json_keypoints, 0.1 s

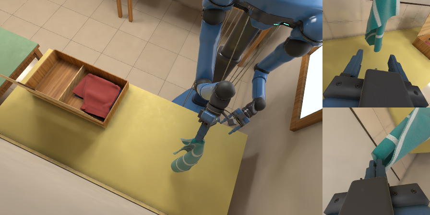R 671 -67 584, 75 -4 -67, -60 41 -69, 6. L 464 100 334, 79 -52 -32, -55 -84 0, 64. Base. Camera 957 -205 1403, -39 -7 -92, -38 92 9
{"right": {"points": [581.3, -62.9, 663.8, 678.6, -72.4, 593.1, 663.0, -61.8, 575.0]}, "left": {"points": [369.0, 162.0, 372.4, 440.9, 64.6, 333.8, 486.8, 134.4, 333.5]}, "base": [0.0, 0.0, 0.000]}

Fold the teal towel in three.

{"right": {"points": [597.0, -68.6, 664.6, 691.9, -78.3, 590.6, 676.0, -65.4, 573.4]}, "left": {"points": [374.8, 151.5, 371.1, 448.4, 55.4, 332.5, 493.1, 126.0, 332.2]}, "base": [0.0, -0.1, 0.000]}
